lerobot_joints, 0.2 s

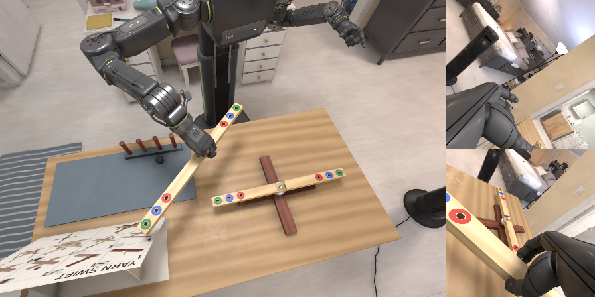R joints 70 79 -66 105 93 -58 -9, 507 -351 209, 0 1 -100, 85 53 1, 26, tips 14 19 104, 20 58 106, 5 58 106, -9 36 47, -18 35 43. L joints -37 20 55 139 91 -44 63, 352 365 268, 67 -74 3, -74 -65 19, 61, tips 13 11 103, 13 -89 104, 5 -37 62, -8 -34 56, -18 -33 50. Torso joints 739. Base. Camera 799 -442 767, -43 23 -88, 45 89 1
{"right_j1.pos": 69.9, "right_j2.pos": 79.1, "right_j3.pos": -66.0, "right_j4.pos": 104.5, "right_j5.pos": 92.7, "right_j6.pos": -57.9, "right_j7.pos": -8.6, "right_grip.pos": 32, "right_thumb_x.pos": 13.9, "right_thumb_y.pos": 19.0, "right_thumb_z.pos": 104.4, "right_index_x.pos": 19.8, "right_index_y.pos": 57.7, "right_index_z.pos": 105.5, "right_middle_x.pos": 5.4, "right_middle_y.pos": 57.7, "right_middle_z.pos": 105.7, "right_ring_x.pos": -8.8, "right_ring_y.pos": 35.6, "right_ring_z.pos": 47.2, "right_little_x.pos": -18.3, "right_little_y.pos": 34.6, "right_little_z.pos": 42.9, "left_j1.pos": -37.0, "left_j2.pos": 19.5, "left_j3.pos": 55.0, "left_j4.pos": 139.3, "left_j5.pos": 90.9, "left_j6.pos": -43.9, "left_j7.pos": 63.3, "left_grip.pos": 75, "left_thumb_x.pos": 12.7, "left_thumb_y.pos": 10.6, "left_thumb_z.pos": 103.2, "left_index_x.pos": 12.7, "left_index_y.pos": -88.8, "left_index_z.pos": 103.8, "left_middle_x.pos": 5.0, "left_middle_y.pos": -36.5, "left_middle_z.pos": 62.5, "left_ring_x.pos": -7.9, "left_ring_y.pos": -33.9, "left_ring_z.pos": 55.7, "left_little_x.pos": -17.7, "left_little_y.pos": -32.6, "left_little_z.pos": 50.2, "t1.pos": 739.0, "forward.pos": 0.0, "left.pos": 0.0, "turn_left.pos": 0.0}

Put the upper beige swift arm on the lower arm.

{"right_j1.pos": 73.0, "right_j2.pos": 63.9, "right_j3.pos": -66.5, "right_j4.pos": 96.7, "right_j5.pos": 93.7, "right_j6.pos": -62.4, "right_j7.pos": -16.9, "right_grip.pos": 14, "right_thumb_x.pos": 16.7, "right_thumb_y.pos": 48.1, "right_thumb_z.pos": 93.4, "right_index_x.pos": 18.5, "right_index_y.pos": 42.4, "right_index_z.pos": 101.1, "right_middle_x.pos": 4.3, "right_middle_y.pos": 43.6, "right_middle_z.pos": 99.9, "right_ring_x.pos": -9.0, "right_ring_y.pos": 35.9, "right_ring_z.pos": 47.2, "right_little_x.pos": -18.0, "right_little_y.pos": 34.7, "right_little_z.pos": 42.8, "left_j1.pos": -37.0, "left_j2.pos": 19.6, "left_j3.pos": 55.1, "left_j4.pos": 139.3, "left_j5.pos": 91.0, "left_j6.pos": -44.0, "left_j7.pos": 63.3, "left_grip.pos": 75, "left_thumb_x.pos": 12.6, "left_thumb_y.pos": 10.3, "left_thumb_z.pos": 103.3, "left_index_x.pos": 12.6, "left_index_y.pos": -89.0, "left_index_z.pos": 104.2, "left_middle_x.pos": 4.9, "left_middle_y.pos": -36.9, "left_middle_z.pos": 62.4, "left_ring_x.pos": -8.0, "left_ring_y.pos": -33.9, "left_ring_z.pos": 55.5, "left_little_x.pos": -18.3, "left_little_y.pos": -32.3, "left_little_z.pos": 50.3, "t1.pos": 738.8, "forward.pos": 0.0, "left.pos": 0.0, "turn_left.pos": 0.0}
